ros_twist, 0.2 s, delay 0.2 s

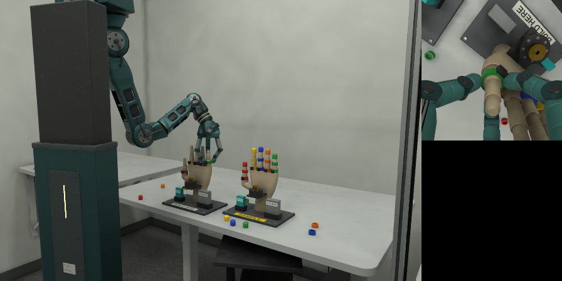R 347 -262 192, 0 0 -100, 12 99 0, 22, tips 0 -21 152, 20 12 152, -12 7 150. Base. Camera -947 -744 459, 93 34 -14, 34 -94 0

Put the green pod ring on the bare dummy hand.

twist: {linear: {x: 0.000, y: 0.000, z: -0.016}, angular: {x: 0.00, y: 0.00, z: 0.00}}
gripper: {position: 0.008}
thumb: {thumb_x: 0.000, thumb_y: 0.000, thumb_z: 0.000}
index: {index_x: 0.000, index_y: 0.000, index_z: 0.000}
middle: {middle_x: -0.002, middle_y: 0.005, middle_z: 0.005}
cmd_vel: {linear: {x: 0.000, y: 0.000}, angular: {z: 0.00}}
